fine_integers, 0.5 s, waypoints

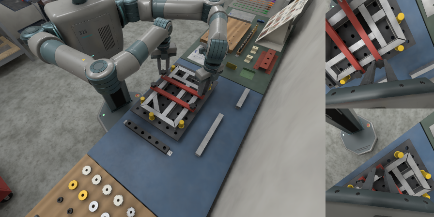R 385 224 118, 0 0 -100, 45 89 0, 30. L 626 303 115, 0 0 -100, 9 100 0, 30. Base. Camera 913 -157 755, -44 30 -85, 60 80 -2
38509,22405,11840,-7271,-30537,49,3022,62587,30293,11524,-1487,-31336,50,3022,0,0,0

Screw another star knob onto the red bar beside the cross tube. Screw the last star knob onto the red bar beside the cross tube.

38414,22474,11599,-7241,-30529,24,1823,62547,30294,11475,-1486,-31336,45,1824,3,0,4
